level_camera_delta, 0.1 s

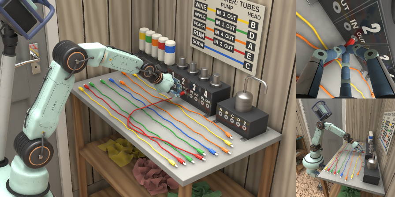R 143 918 1745, 60 68 43, 78 -36 -52, 3, tips 0 -9 147, 9 5 147, -8 5 147. Base. Camera 975, 1 48 88, 100 -1 0

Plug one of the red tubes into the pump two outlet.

R500500499500500500497t500506500i495497500m505497500 B500500500
